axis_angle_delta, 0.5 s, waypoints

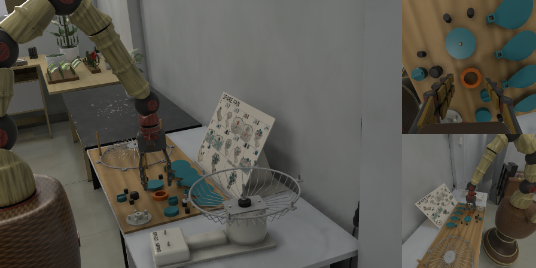R 487 117 799, 0 0 -100, 98 -22 0, 66. Base. Camera 207 -1337 1476, 28 90 -33, 94 -32 -8

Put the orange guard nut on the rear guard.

position: 0.4 -0.3 -3.1; rotation: -0.08 0.07 -0.99 0.5
base: 0.0 0.0 0.0
